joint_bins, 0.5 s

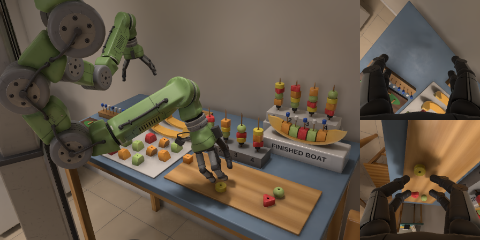R joints 2 -51 59 102 128 113 92, 381 -273 72, 29 -27 -92, 69 72 0, 41, tips 19 -28 146, 18 28 146, -18 28 146, -18 -28 147. L joints 45 -22 70 81 111 159 -133, 362 478 175, 15 14 -98, 94 -31 10, 126, tips 18 74 147, 18 -74 147, -18 -74 147, -18 74 147. Torso joints 714. Base. Camera 37 -910 583, 31 85 -43, 92 -38 -8

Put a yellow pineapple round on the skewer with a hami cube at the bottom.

133 139 118 119 136 115 131 82 128 128 128 128 128 128 128 128 128 128 128 128 128 128 128 128 128 128 128 255 128 128 128 128 128 128 128 128 128 128 128 128 128 128 128 128
